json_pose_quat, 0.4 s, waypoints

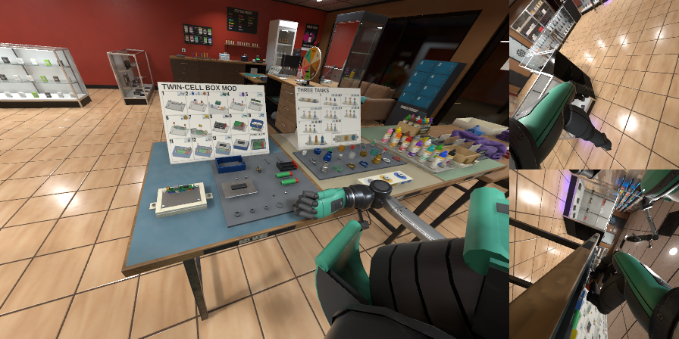R 309 -414 26, 92 16 -36, -16 99 3, 0, tips 18 36 106, 19 56 107, 7 45 64, -10 42 57, -22 42 52. L 477 359 298, 0 0 -100, -85 -53 0, 96, tips 15 12 123, 21 -106 124, 4 -106 125, -13 -107 122, -28 -104 102. Base. Head -40 30. Camera 130 -59 400, 59 -56 -58, -64 -76 9
{"right": {"position": [0.309, -0.414, 0.026], "rotation": [0.564, -0.059, 0.822, 0.059], "gripper": 0.000, "thumb": [0.018, 0.036, 0.106], "index": [0.019, 0.056, 0.107], "middle": [0.007, 0.045, 0.064], "ring": [-0.010, 0.042, 0.057], "little": [-0.022, 0.042, 0.052]}, "left": {"position": [0.477, 0.359, 0.298], "rotation": [0.000, -0.875, 0.485, -0.001], "gripper": 0.096, "thumb": [0.015, 0.012, 0.123], "index": [0.021, -0.106, 0.124], "middle": [0.004, -0.106, 0.125], "ring": [-0.013, -0.107, 0.122], "little": [-0.028, -0.104, 0.102]}, "base": [0.000, 0.000, 0.000], "head": [-0.704, 0.522]}

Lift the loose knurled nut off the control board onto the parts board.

{"right": {"position": [0.309, -0.414, 0.024], "rotation": [0.578, -0.060, 0.812, 0.063], "thumb": [0.018, 0.039, 0.104], "index": [0.019, 0.053, 0.106], "middle": [0.007, 0.044, 0.065], "ring": [-0.011, 0.042, 0.056], "little": [-0.021, 0.042, 0.051]}}
